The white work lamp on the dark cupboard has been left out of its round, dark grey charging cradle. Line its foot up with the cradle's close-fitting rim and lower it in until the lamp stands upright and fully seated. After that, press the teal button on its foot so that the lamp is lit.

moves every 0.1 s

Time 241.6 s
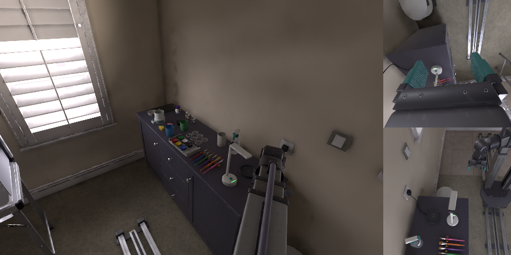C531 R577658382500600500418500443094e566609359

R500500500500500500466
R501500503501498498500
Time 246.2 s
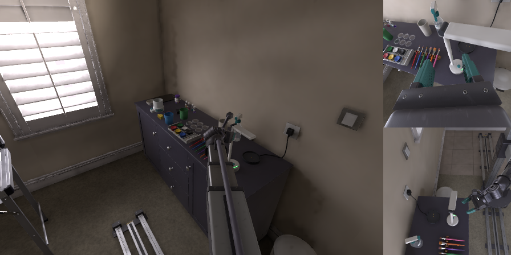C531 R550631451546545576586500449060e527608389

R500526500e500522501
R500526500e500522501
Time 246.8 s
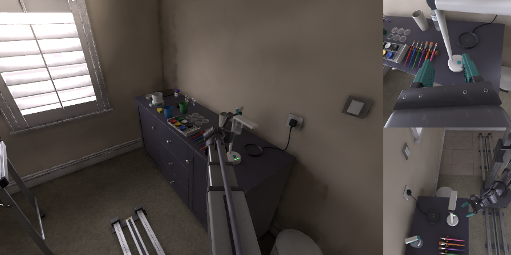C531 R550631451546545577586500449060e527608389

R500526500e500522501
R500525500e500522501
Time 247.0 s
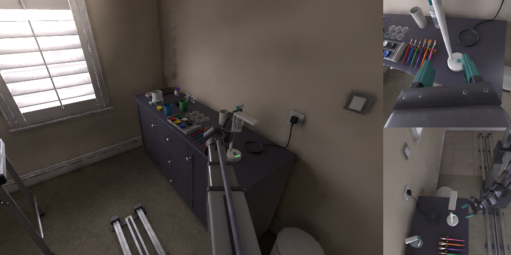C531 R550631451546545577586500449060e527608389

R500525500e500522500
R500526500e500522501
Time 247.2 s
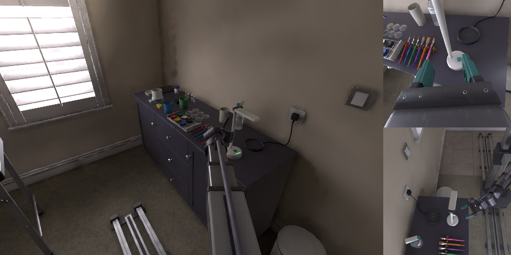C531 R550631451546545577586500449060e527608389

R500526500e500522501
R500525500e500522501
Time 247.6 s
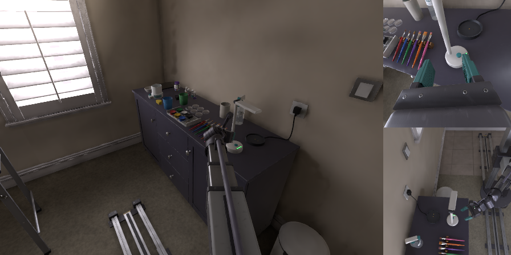C531 R550631451546545577586500449060e527608389

R500517500e499519499
R500511500e499512500
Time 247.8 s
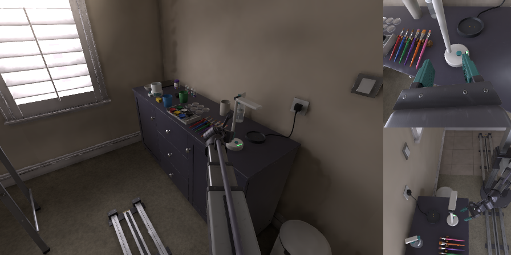C531 R550630451546544577586500449060e527609389

R500506500e500506500
hold
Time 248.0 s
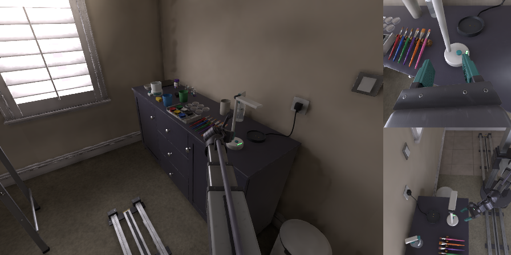C531 R550630451546544577586500449060e527609389

hold
hold
R504500506
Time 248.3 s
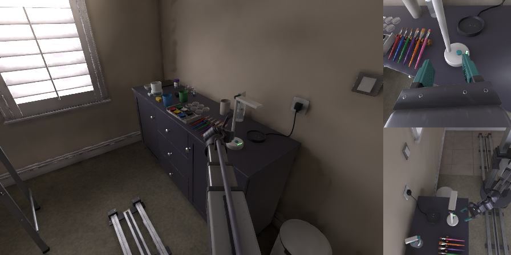C531 R550630451546544577586500449060e527609389

R509500513
R514500522
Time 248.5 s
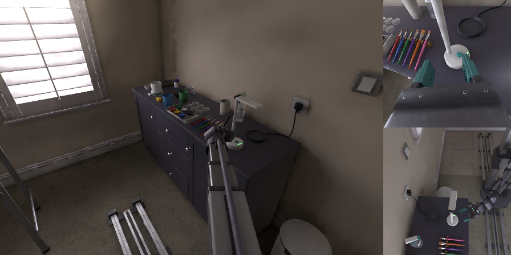C531 R552630454546544577586500449060e529609391

R517500528
R518500530
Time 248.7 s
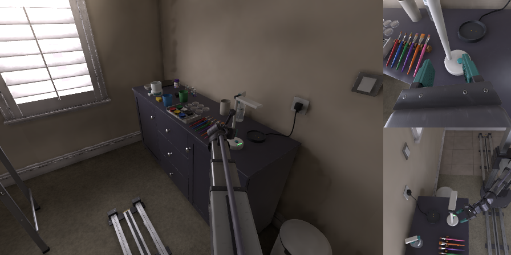C531 R555630460546544577586500449060e532609397

R518500528500500500460
R516500524500500500460
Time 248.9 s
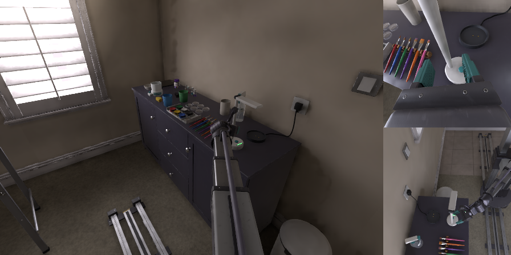C531 R559631466546544577586500449060e535609404

R512500520500500500460
R508499513
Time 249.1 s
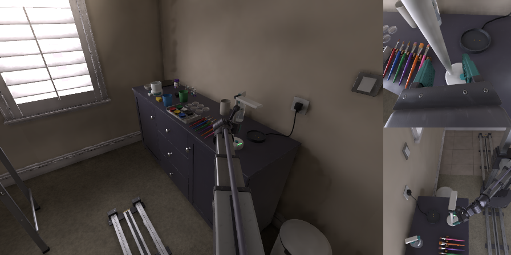C531 R562631471546544577586500448059e537609408

R505499508500500500460
R502500504500500500460
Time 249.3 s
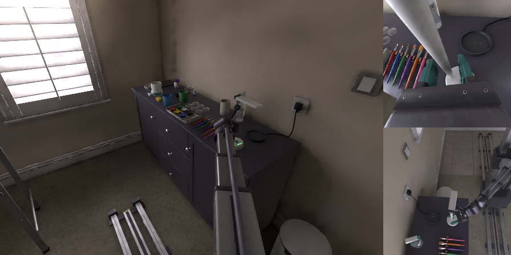C531 R563630473546544577586500448041e538609410

R501500501500500500467
hold
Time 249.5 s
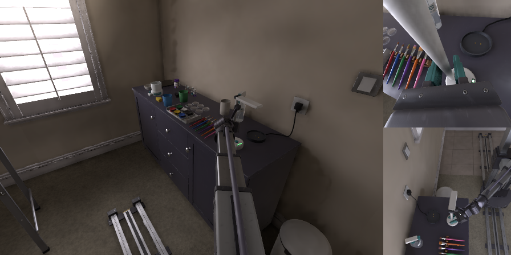C531 R563631473546544577586500448023e539609410

R500500500500500500478
hold
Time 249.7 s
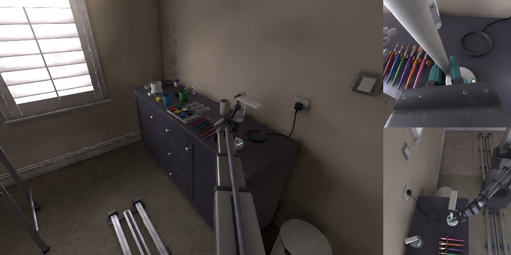C531 R563631473546544577586500448016e539609410

hold
hold
R500497500
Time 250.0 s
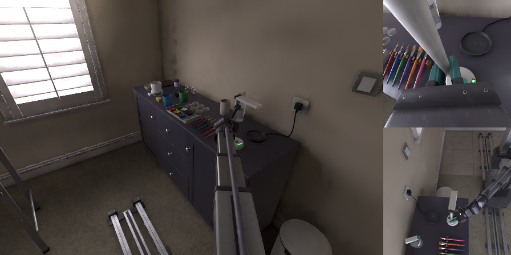C531 R563631473546544577586500448016e539609410

R500491500e499491500
R500484500e499484500
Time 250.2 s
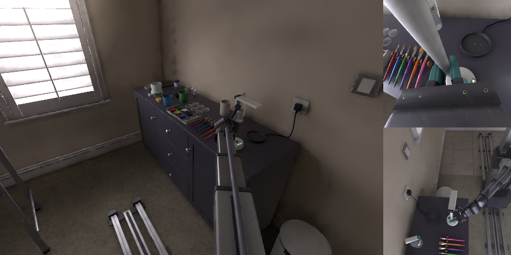C531 R563631473546544577586501448016e539610410

R500480499e499480500
R499482499e499483499
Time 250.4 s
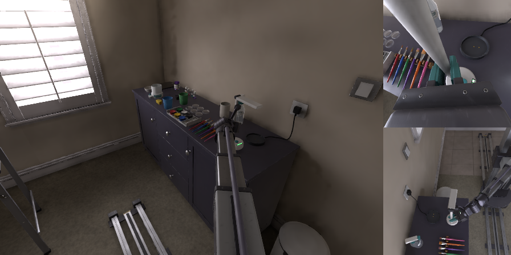C531 R563631473546544577586500448016e539610410

R499489499
hold
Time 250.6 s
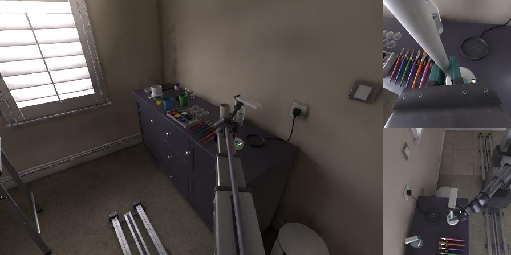C531 R563631473546544577586501448016e538609410

hold
R506501503
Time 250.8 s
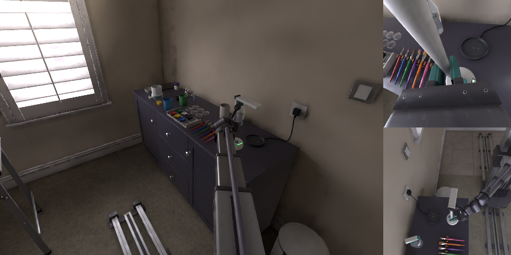C531 R563631473546544577586501448016e538609410

R513500507500501499500
R524500512500502499500
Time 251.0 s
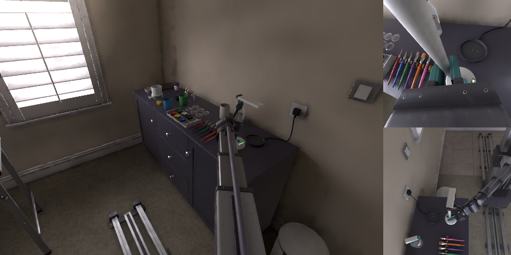C531 R567631475547544577585500448016e540609412

R532500516
R538500520500502500500
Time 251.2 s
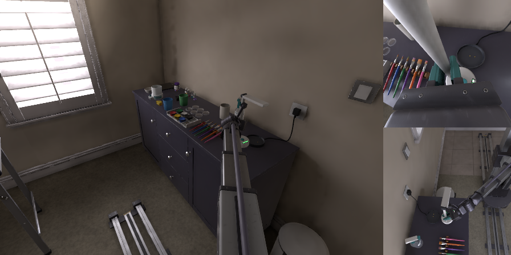C531 R574631479548544576585500447016e546609416

R539500521500503500500
R540500521
